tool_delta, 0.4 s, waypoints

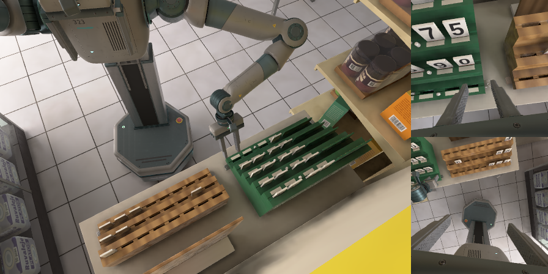R -253 507 477, 0 100 0, -99 0 -14, 128. L 124 1027 421, 21 90 -38, -88 0 -48, 51. Base. Camera 1150, 1 90 43, 100 -1 0

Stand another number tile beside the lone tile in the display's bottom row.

R500500500500500500500 L499668500500500500500 B500500500
